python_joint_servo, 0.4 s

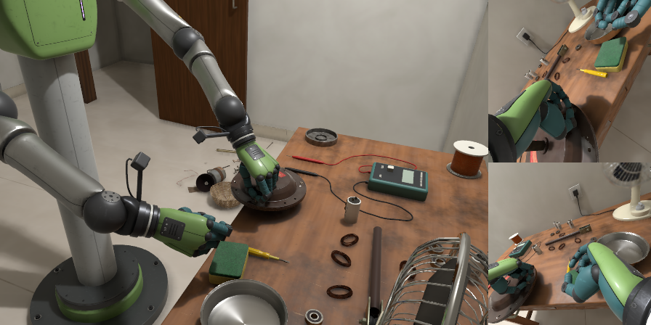R joints 45 17 -32 34 110 -40 -20, 731 -153 821, 8 86 -51, 100 -7 3, 5, tips 18 33 107, 18 61 108, 6 44 74, -10 40 66, -22 39 59. L joints 55 5 -67 44 31 -38 29, 721 16 773, 10 1 -99, -94 33 -9, 0, tips 18 -37 106, 19 -55 108, 7 -44 68, -10 -42 60, -21 -41 54. Camera 1103 -649 1318, -47 73 -50, 84 54 1
right.servo_j([0.786, 0.303, -0.559, 0.590, 1.916, -0.699, -0.351])
right.gripper.move(0.005)
right.move_thumb(0.018, 0.033, 0.107)
right.move_index(0.018, 0.061, 0.108)
right.move_middle(0.006, 0.044, 0.074)
right.move_ring(-0.010, 0.040, 0.066)
right.move_little(-0.022, 0.039, 0.059)
left.servo_j([0.958, 0.089, -1.177, 0.766, 0.543, -0.667, 0.499])
left.gripper.move(0.000)
left.move_thumb(0.018, -0.037, 0.106)
left.move_index(0.019, -0.055, 0.108)
left.move_middle(0.007, -0.044, 0.068)
left.move_ring(-0.010, -0.042, 0.060)
left.move_little(-0.021, -0.041, 0.054)

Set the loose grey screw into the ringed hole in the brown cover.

right.move_thumb(0.018, 0.032, 0.107)
left.servo_j([0.956, 0.085, -1.177, 0.758, 0.542, -0.661, 0.498])
left.move_thumb(0.018, -0.039, 0.105)
left.move_index(0.020, -0.052, 0.107)
left.move_middle(0.007, -0.044, 0.067)
left.move_ring(-0.010, -0.042, 0.059)
